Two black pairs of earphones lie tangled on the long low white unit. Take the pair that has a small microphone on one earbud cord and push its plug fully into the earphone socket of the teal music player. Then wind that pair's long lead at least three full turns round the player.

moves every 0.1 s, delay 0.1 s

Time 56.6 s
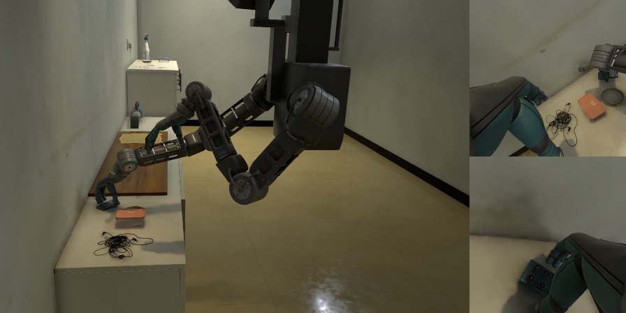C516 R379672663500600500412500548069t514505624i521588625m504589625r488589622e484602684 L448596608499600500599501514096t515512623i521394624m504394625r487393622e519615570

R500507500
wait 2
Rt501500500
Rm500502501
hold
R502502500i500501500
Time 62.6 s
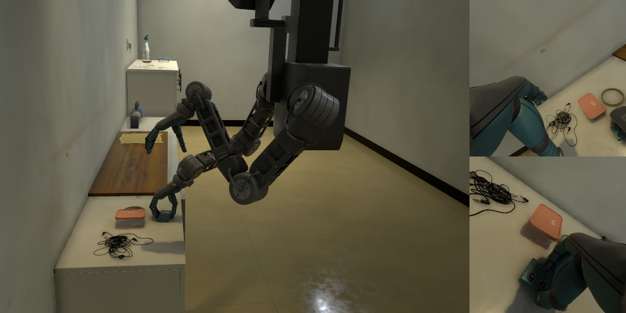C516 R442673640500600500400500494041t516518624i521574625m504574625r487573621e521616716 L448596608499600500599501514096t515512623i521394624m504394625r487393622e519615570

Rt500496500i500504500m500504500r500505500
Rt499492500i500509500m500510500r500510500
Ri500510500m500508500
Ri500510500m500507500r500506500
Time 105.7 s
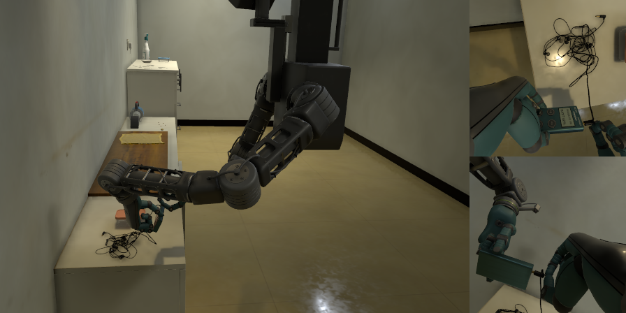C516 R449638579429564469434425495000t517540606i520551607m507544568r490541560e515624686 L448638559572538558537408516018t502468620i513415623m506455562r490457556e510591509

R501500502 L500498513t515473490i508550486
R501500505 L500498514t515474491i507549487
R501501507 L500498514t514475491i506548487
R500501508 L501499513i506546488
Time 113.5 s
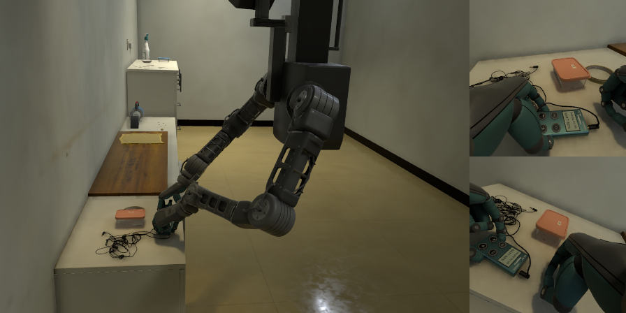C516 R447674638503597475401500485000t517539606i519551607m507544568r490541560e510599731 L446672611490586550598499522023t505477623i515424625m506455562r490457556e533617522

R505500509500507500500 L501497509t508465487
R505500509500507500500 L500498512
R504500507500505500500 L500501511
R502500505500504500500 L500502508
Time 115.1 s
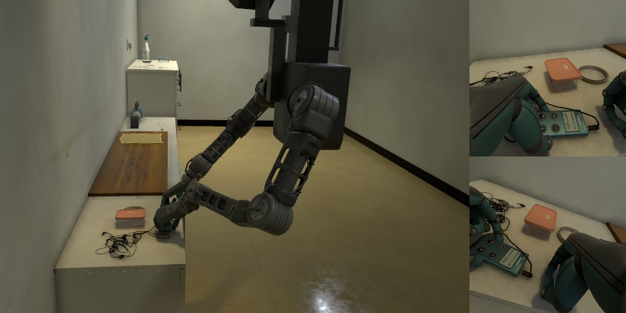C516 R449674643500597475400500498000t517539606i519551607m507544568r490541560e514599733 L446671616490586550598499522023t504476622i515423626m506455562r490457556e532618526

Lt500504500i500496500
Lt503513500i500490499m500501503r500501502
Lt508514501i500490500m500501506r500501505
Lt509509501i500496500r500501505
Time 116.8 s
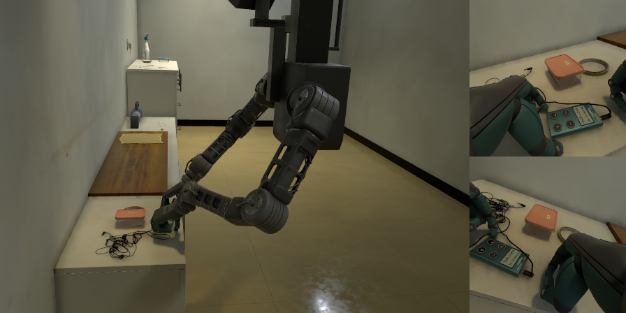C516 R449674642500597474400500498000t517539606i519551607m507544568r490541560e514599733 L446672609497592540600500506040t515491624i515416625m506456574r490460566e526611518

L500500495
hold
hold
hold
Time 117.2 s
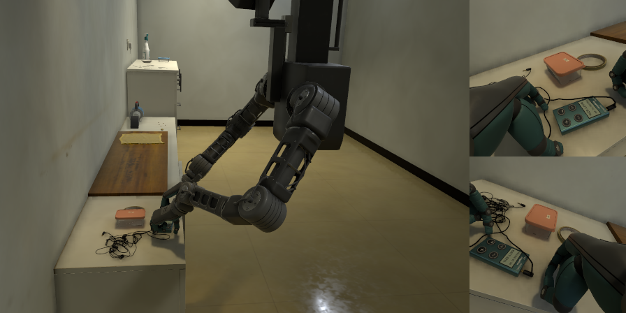C516 R449675643500597475400500498000t517539606i519551607m507544568r490541560e514599733 L446672606499592538600500501040t515491624i515416625m506456574r490460566e526610516

L501500501499500500500t500495500i500505500
L502500501
L503500501i500505500
L504501500t500496500i500505500
L504500500i500505500
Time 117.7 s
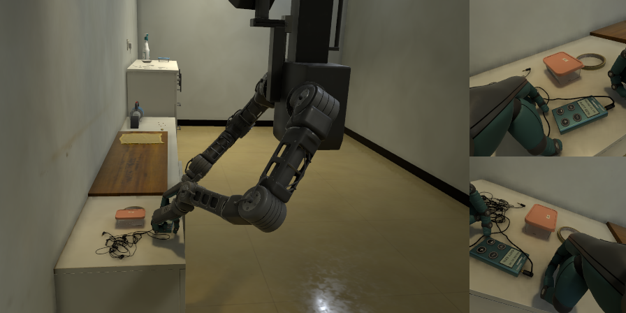C516 R449675643500597475400500498000t517539606i519551607m507544568r490541560e514599733 L447672607499593537600500501033t515486624i515421625m506456574r490460566e526611516

L503500501t500496500i500505500
L502500501t500496500i500505500
L503500502t500496500i500505500
R501501499 Lt500496500i500505500
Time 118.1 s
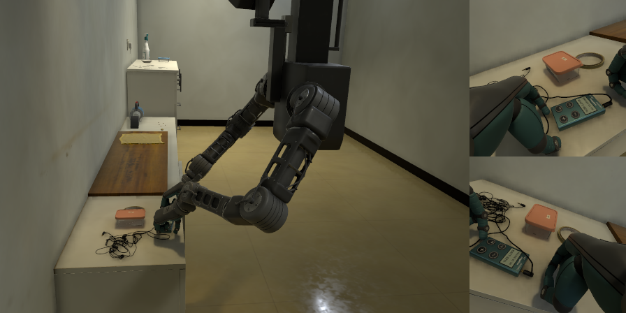C516 R449675643500597475400500498000t517539606i519551607m507544568r490541560e514599733 L448672607499593537600500501025t515482624i515428625m506456574r490460566e527611516

R502503497 L502500500t500496500i500505500
R502505496 L501500500t500496500i500505500
R502505495 Lt500496500i500505500
R502505496 Lt500496500i500505500
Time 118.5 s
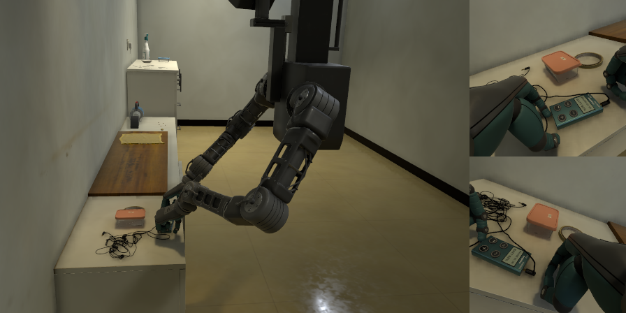C516 R449676642500597475400500498000t517539606i519551607m507544568r490541560e514600732 L449672607499593537600500501018t515478624i515433625m506456574r490460566e527611516

R502504497 Lt500496500i500505500
R501502498 Lt500496500i500505500
R501501498 Lt500496500i500505500
R500501499 L500502500t500495500i501505500
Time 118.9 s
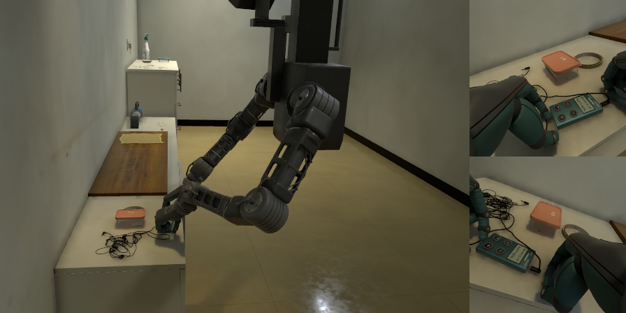C516 R450677640500597475400500498000t517539606i519551607m507544568r490541560e515602730 L449672607499593537600500501010t515472624i516439626m506456574r490460566e527611516

L500505500t500495500i501505500
L500506500t500495500i501505500
L500507499t499495500i500506500
L501508500t499494500
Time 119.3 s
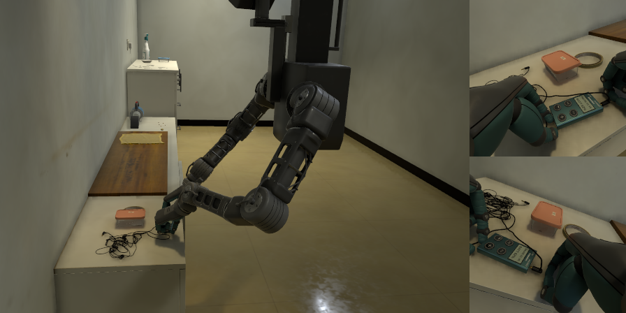C516 R450677640500597475400500498000t517539606i519551607m507544568r490541560e515602730 L449672607499593538600500501003t516469625i517445626m506456574r490460566e527611517

L501508500t499493499
Lt499492499
Lt498492499i500501500
hold
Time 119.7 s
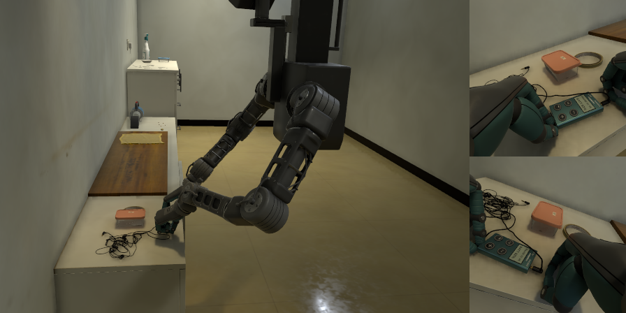C516 R450678640500597475400500498000t517539606i519551607m507544568r490541560e515602730 L449672607500593538600500501000t517466625i517449626m506456574r490460566e527611516

Lt498494500
R500499501 Lt498496499i501504499
R500499502 Lt499485494i503515494m500500498r500500499
Lt501474488i505525488m500500497r500500497
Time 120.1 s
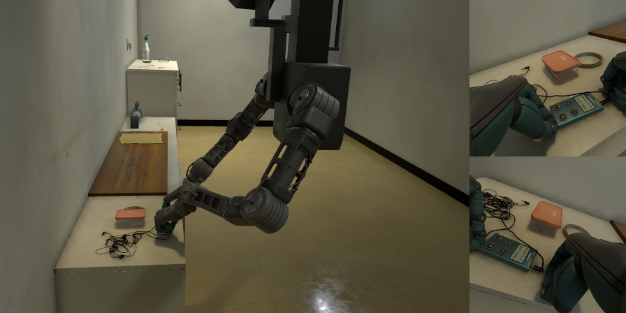C516 R450677640500597474400500498000t517539606i519551607m507544568r490541560e515602730 L448672607499593538600500501000t518461625i517450625m506456574r490460566e527611517

Lt502464481i505533480m500500497
Lt502466481i504533479m500500497r500500497
Lt502470484i506530482m500500497r500500497
R499500500 Lt501478489i504522488m500500497
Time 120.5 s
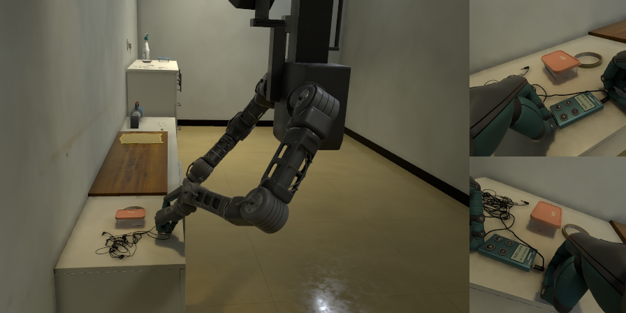C516 R450677640500597475400500498000t517539606i519551607m507544568r490541560e515602731 L449673608499593538600500501000t517459624i517451625m506456570r490460563e527611517

R497500500 L501508499t500487494i503513494m500500497r500500497
R495500499 Lt502477488i506524487m500500497r500499497
R495500499 L502508499t503468482i505533479m500500497
R496499499 Li502532480m500500497r500499497
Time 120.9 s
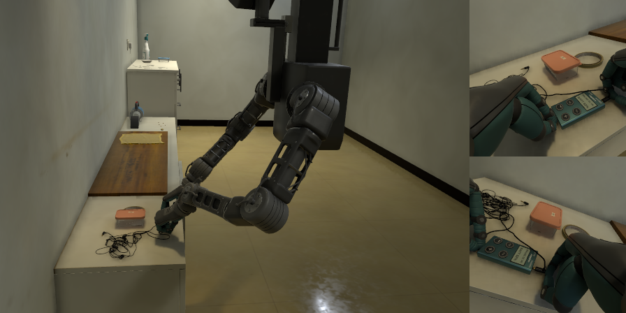C516 R449677640500597474400500498000t517539606i519551607m507544568r490541560e514602730 L449673608499593538600500501000t517458623i520450625m506456566r490459558e527611517

R498500498 Lm500500497r500499498
R500500495 Lt504468483i507533480m500499498
R501500494 Lr500499499
R501500494
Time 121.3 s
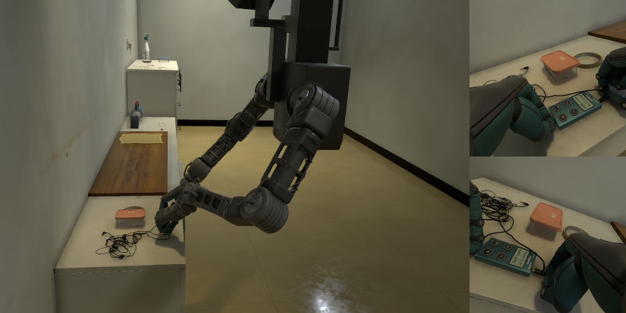C516 R448677639500597475400500498000t517539606i519551607m507544568r490541560e513603729 L449673608499592538600501501000t515458623i517451625m506455563r490458556e527612517

R501500492 Lt504467483i507534479
R502500489
R502499487
R502499485 L502508499500500499500t503466482
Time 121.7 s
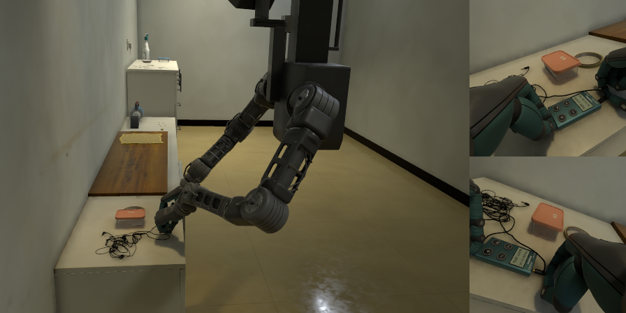C516 R448678638500597475400500498000t517539606i519551607m507544568r490541560e513604728 L448673607499593538600501501000t517459623i517451625m506455563r490457555e527611516

R502499484
hold
R503498486 Li508535478
Rt501502499i501497499
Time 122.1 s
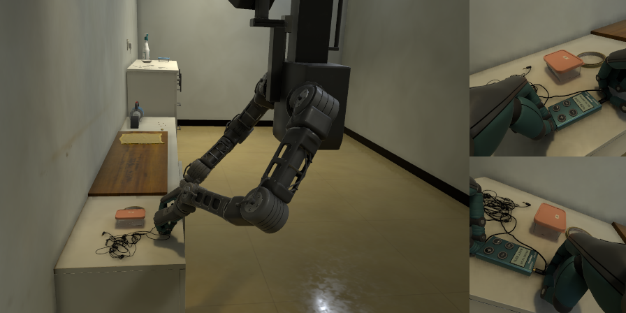C516 R448678637500597476400500498000t517540606i519552607m507544568r490541560e513605727 L448673606499593537600500502000t517458623i517450625m506455563r490457555e527611516

hold
hold
R503499486i500497499 L505510506
R503499485 L505511506
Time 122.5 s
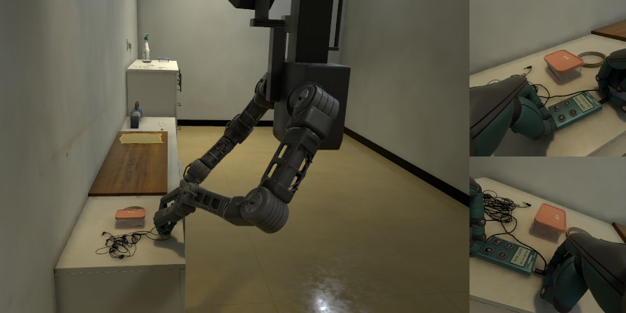C516 R448678637500597476400500499000t517540606i520551607m507544568r490541560e513605726 L448673606499593537600500502000t517458623i517450625m506455563r490457555e528611516

R503499483 L505512507
R503498482
R503498480
R504498479
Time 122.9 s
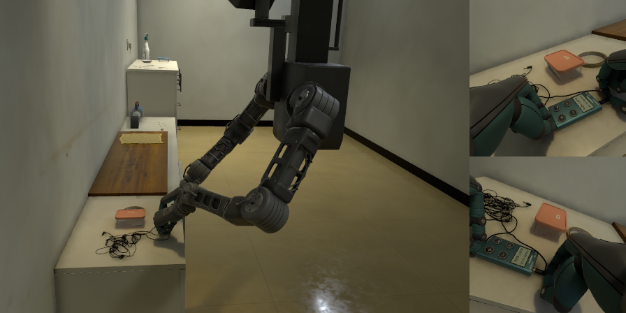C516 R448678635500597476400500499000t517540606i519551607m507544568r490541560e513605725 L448673606499593537600500502000t517458623i517450625m506455563r490457555e527611516

R503498482
L506512508
Rt501509495i502491495
R504498483t502516490i503485489
Rt503519487i504481486m500501498r500501498 Lt503467483i508534479
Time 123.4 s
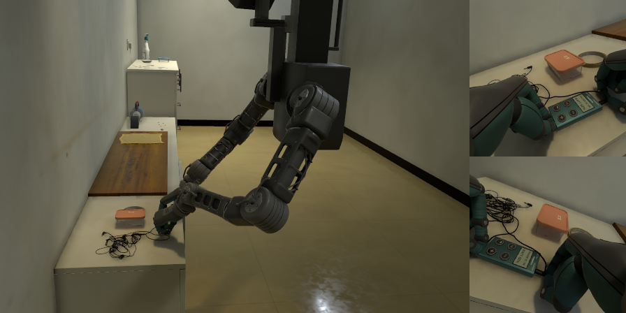C516 R448678635500597476400500499000t517540606i519552608m507544568r490541560e513606725 L448673606499593537600500502000t517458624i517451625m506455563r490457555e527611516

R504498486i504482487m500500497r500501497 L505510507t501481491i504520489m500501503r500501502
R504497491m500500497 L503507505t499509500i500491500m500502507r500501505
R503497496m500500497r500501498e497496503 L502504504t498530501i498469501m500501507r500504507
R502497502m500501498 L501501502t498532501i498466500m500500506r500503507
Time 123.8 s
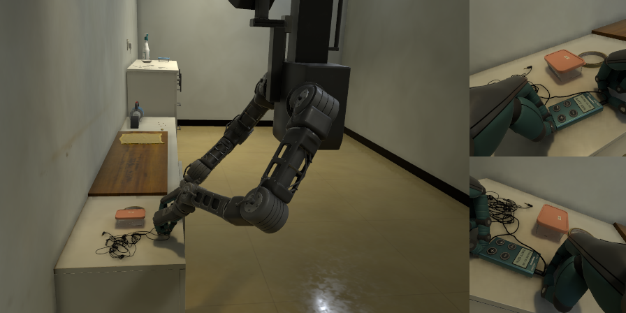C516 R448677635500597475400500498000t517541606i519551607m507544564r490543557e513605726 L447673606499593537600500502000t516463623i517445624m506457569r490459560e527611516

R500496509t503519487 L501498500t499533501i499464500m500499504r500501506
R499493517i504483487r500500499 L500498498i500474498m500500502
R498481526 L499498498501499500500t500504500i500487499m500500503r500499502
R498468532 L498499498502499500500t500498500i500502500
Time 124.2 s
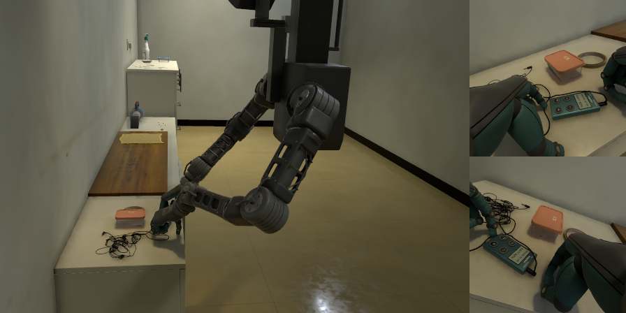C516 R448673641500597474400500498000t517541606i519550607m507545563r490543556e513600732 L447672605499593538600500502049t515495624i515406624m506456573r490460566e527611515

R497461535499498500500 L498500498503498500500t500496500i500508501
R496460534498496499500 L498500498504497500500i500508501
R495460534497494499500t503517488i503484488m500501498r499501499 L498500498505497500500
R494460534497492499500t503512492i503489492m500501497r499501498 L498500497504497501500e503500497
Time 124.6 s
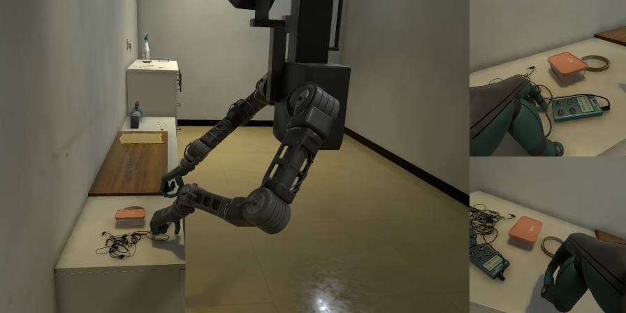C516 R446659654502596473400500494000t517541606i519550607m507545563r490543556e515588742 L447672605498591542600500505041t515491624i515414625m506456574r490460566e528611515

R494460534497491499500t502507495i502493495 L498501498504497501500
R493460534496491499500t501502497i501498498m500501498r500501498 L498501499503498500500
R494461534496491499500t501500499i501500500m500500501r501500500
R494461534496491498500t500500499m500499504r500499503
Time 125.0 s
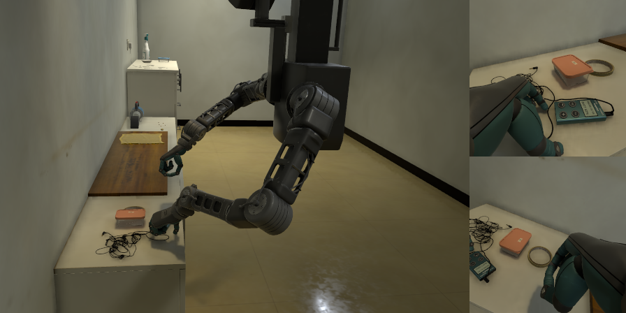C516 R443640670507595468402501480000t517540606i520551607m507546560r490544554e521562754 L446672604496588547600500508041t515491624i515415625m506456574r490460566e530611514

R494462533496491498500m500498505r500498504
R494462532495491499500i500500499m500498505r500498505
R494462532495491499500
R494461532496490499500m500500503
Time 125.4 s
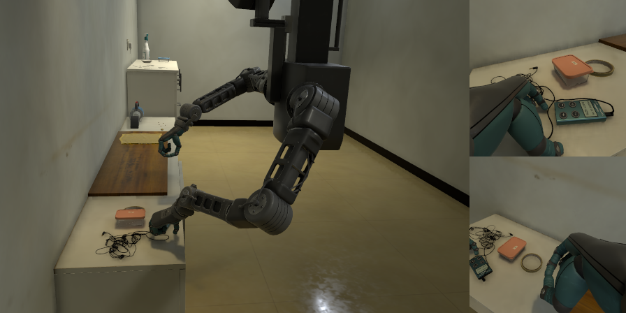C516 R441626682512593464405501470000t517539605i520552607m507544566r490542558e526551756 L446672604496588547600500508041t515491624i515415625m506456574r490460566e530611514

R494460532496490499500t501504498i500497498m500500502r500500501
R495462531495491499500t502511494i502490494
R497474520496494499500t502514491i502487491m500500498r500501499
Rt501509495i502492495m500500497r500501497
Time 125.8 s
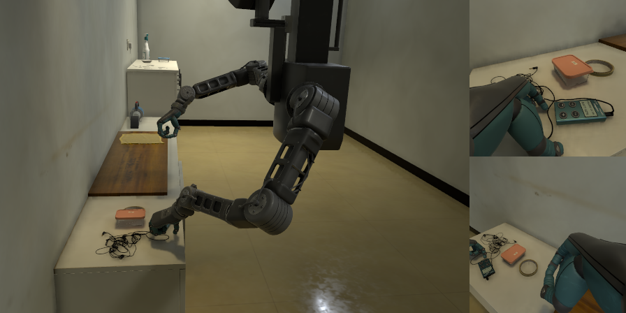C516 R438610695518590461409500458000t517540605i519551606m507544568r490542560e531543757 L446672604496588547600500508041t515491624i515415625m506456574r490460566e530611514

R500500499t501504498i501497499
R500501499t500499500i500501501m500500497r500501498
Rm500501498r500500499 L500500499
Ri500501500m500500501r500499501
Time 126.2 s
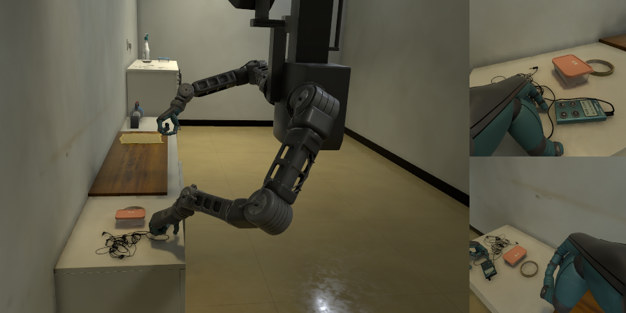C516 R438609695519590461410500457000t517539605i520552607m507544564r490543557e531543757 L446672604496588546600500508041t515491624i515415625m506456574r490460566e530611514

Rm500500503r500499502 L498500500500502500500t500497500i500504500
Rt501507496i501494496m500499504r500499503 L494500500500507500500t501486499i501515499m500500498r500500498
Rt503514491i503487491m500500502 L489500498500510500500t500496500i500505500m499500500r500499500
Rt503516489i504486489m500501498r500501499 L487499498501512500500t501483498i501516498m500500498r500499498
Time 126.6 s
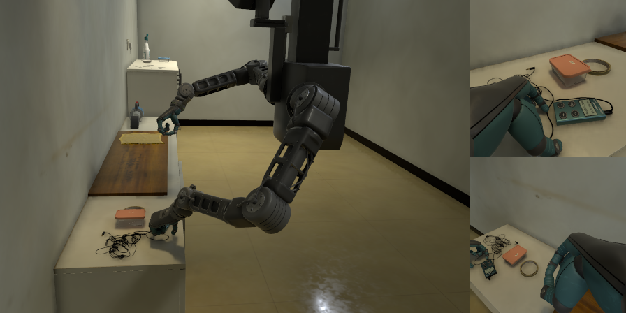C516 R438609696519590461410500457000t517540605i520551606m507544567r490542559e531543757 L444672604500588547600500500027t516483624i516425625m506456573r490460565e526609513

Rt502511493i503490494m500500497r500501497 L488500498501512500500t499505501i499494501m500500501r500500501
Rt501507496i502495497m500500497 L490500499500511500500
Rt501502499i501499500m500500497r500501498 L493500500500508500500i499490501
Rt500499500i500502501r500501498 L497499504t500504500
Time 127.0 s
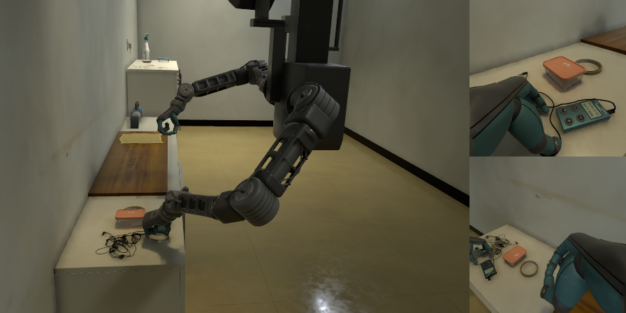C516 R438609696519590461410500457000t517541605i522550606m507544564r490543556e531543757 L440672603507588546599500485033t515486625i515420626m506456574r490460566e519603512

Rm500501500r500500501 L501500508
Rm500500503r500499502 L503500513
Rt500502499i500498499m500499504r500498504 L504500515
Rt502510494i502491494 L503500514
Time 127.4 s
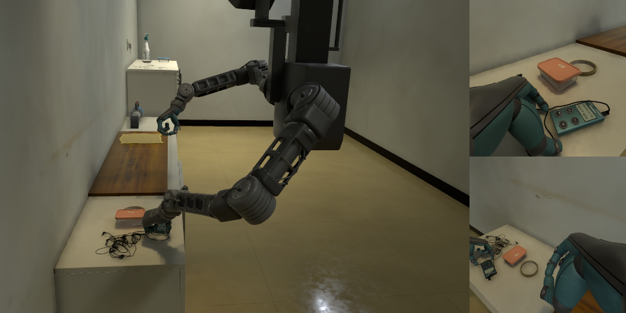C516 R438609696519590461410500457000t517539605i520552607m507544565r490542558e531543757 L441672608508588546599500484035t515487624i515419626m506456574r490460566e518604514

Rt503516489i503485489r500500501 L502500513
Rm500501498r500501498 L501501511
Rt502511493i503491494m500500497 L501503508e497501506
Rt501506496i502495497m500500497r500501497 L501506504
